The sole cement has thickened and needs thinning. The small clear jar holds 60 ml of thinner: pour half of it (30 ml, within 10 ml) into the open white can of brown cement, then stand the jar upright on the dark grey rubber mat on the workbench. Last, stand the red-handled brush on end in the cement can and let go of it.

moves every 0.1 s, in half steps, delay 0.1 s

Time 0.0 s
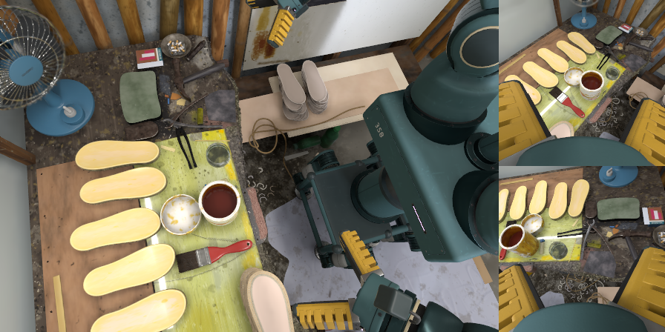C572 R513631375429562468462504593087e577521385 L530607242430552549563512577087e613513216

hold
R497508494
R493524485501498498500
R487544470503494495500
R480564457506492494500
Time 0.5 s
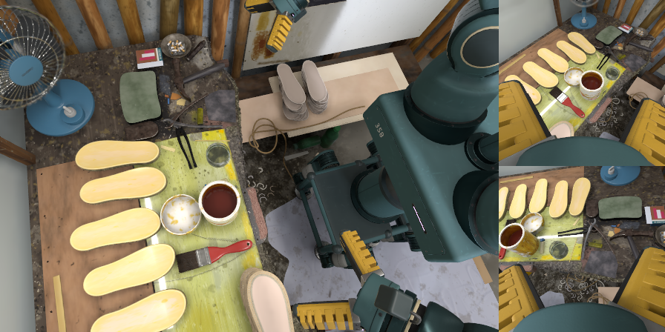C572 R512636372430564467460504592087e572524386 L530607242430552549563512577087e613513216

R476576448507492492500
R473586442508492490500
R471590441508492490500
R474588443507492492500
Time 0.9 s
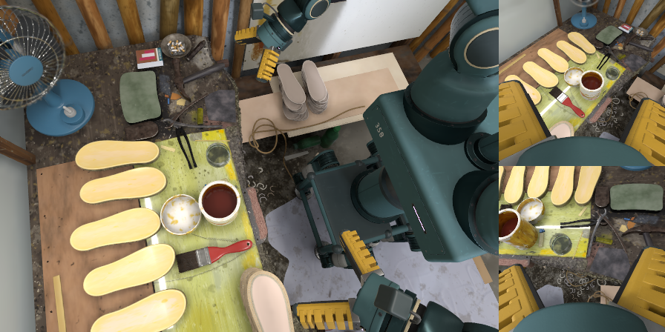C572 R506653360436569467455502589087e555537385 L530607242430552549563512577087e613513216

R474590440508490490500
R474590440508490490500
R474588440508490490500
R474588440507492492500
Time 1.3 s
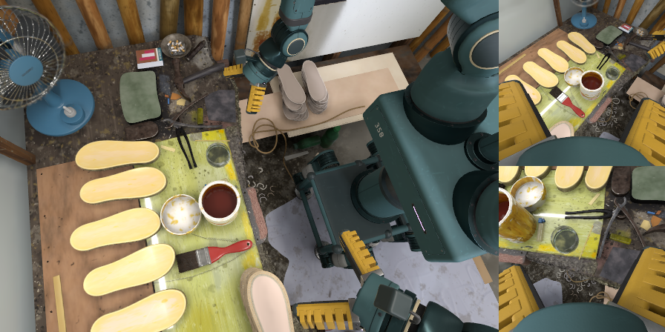C572 R501672348444575466449501586087e538552377 L530607242430552549563512577087e613513216

R473586442507492492500
R474588440508492490500e448578449
R475582445508492490500e458572452
R477574451507492492500e465566451
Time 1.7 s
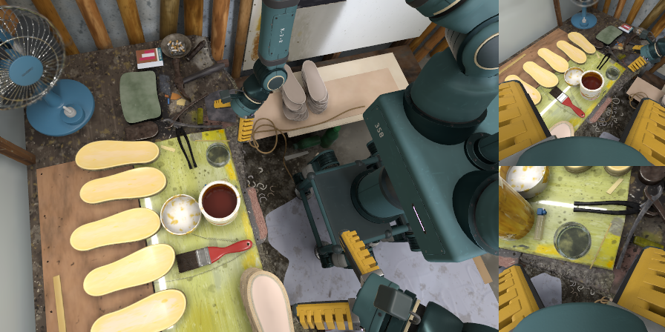C572 R495690335451580466444500583087e527568366 L530607242430552549563512577087e613513216

R480562457504492493500e474554456
R487544470503496495500e483540468
R493526483
hold
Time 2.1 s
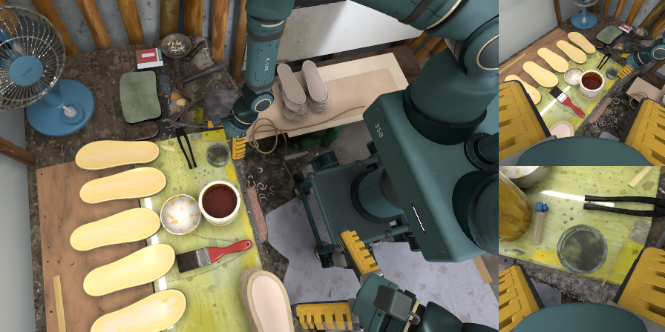C572 R492701329455583466441500580087e522577359 L530607242430552549563512577087e613513216

hold
R500502500
R495516497
R491532495500498500500
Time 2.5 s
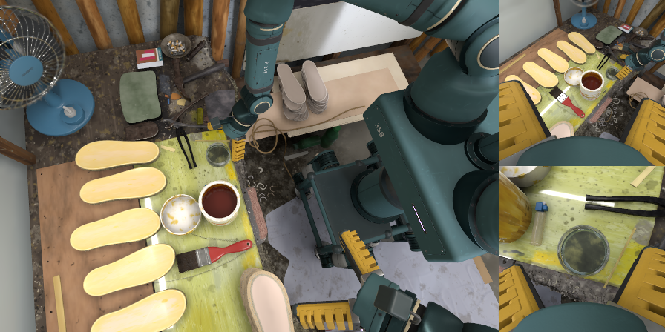C572 R492702328455583466441500581087e522579359 L530607242430552549563512577087e613513216

R489544492
R487548491
R489542492
R489536494
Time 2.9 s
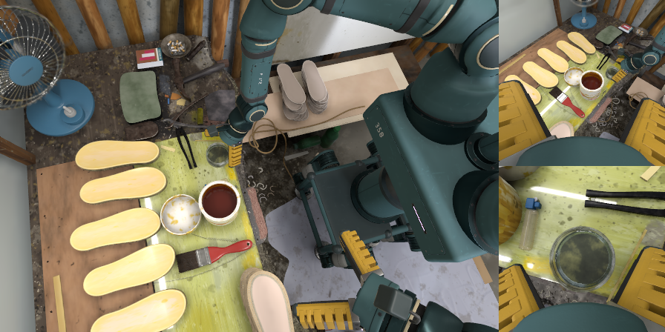C572 R489711326455583466440500580087e521588357 L530607242430552549563512577087e613513216

R495520497
hold
hold
R499500502502500501461
hold
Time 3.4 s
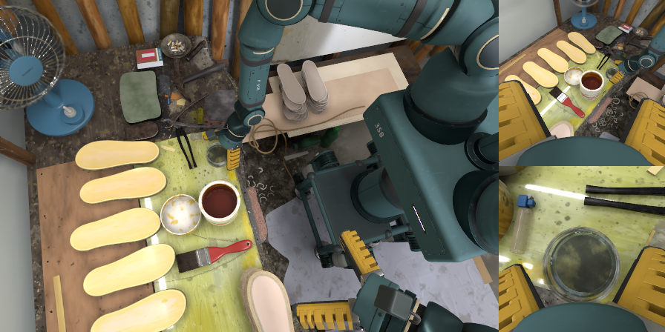C572 R488714326455583466440500580087e520591356 L530607242430552549563512577087e613513216

hold
hold
hold
hold
